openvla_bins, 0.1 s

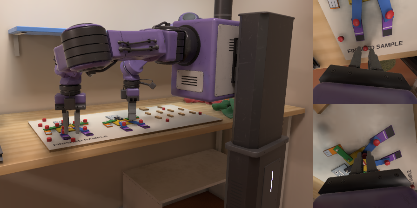R -103 52 1175, -1 98 20, 21 20 -96, 15. L -284 87 936, -2 98 19, 98 -2 21, 24. Base. Camera 321, 1 -98 -19

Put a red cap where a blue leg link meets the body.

128 129 128 128 128 128 0 128 128 128 128 128 128 65 128 128 128
